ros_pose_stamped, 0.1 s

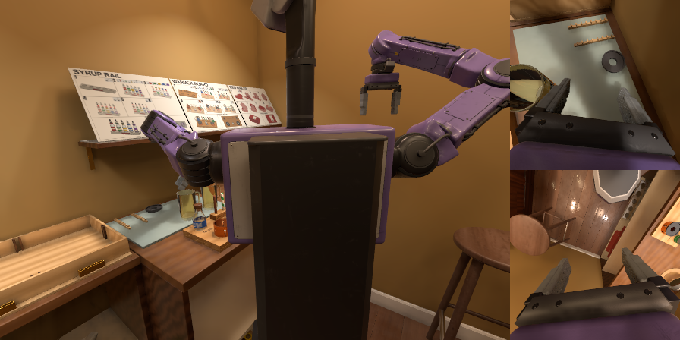R 379 -313 424, 0 0 -100, 0 100 0, 94. L 511 503 125, -32 55 -78, 87 50 -1, 88. Base. Camera -479 62 428, 97 8 -23, 7 -100 -4
right_pose: {position: {x: 0.3785, y: -0.3130, z: 0.4244}, orientation: {x: -0.001, y: 1.000, z: 0.001, w: 0.000}}
right_gripper: {position: 0.0940}
left_pose: {position: {x: 0.5115, y: 0.5026, z: 0.1249}, orientation: {x: -0.473, y: -0.815, z: -0.166, w: 0.291}}
left_gripper: {position: 0.0876}
base: {forward: 0.0000, left: 0.0000, turn_left: 0.000}

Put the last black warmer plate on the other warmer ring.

right_pose: {position: {x: 0.3787, y: -0.3130, z: 0.4244}, orientation: {x: -0.001, y: 1.000, z: 0.001, w: 0.000}}
left_pose: {position: {x: 0.5100, y: 0.5652, z: 0.0973}, orientation: {x: -0.482, y: -0.800, z: -0.185, w: 0.305}}
base: {forward: -0.0001, left: 0.0000, turn_left: 0.000}
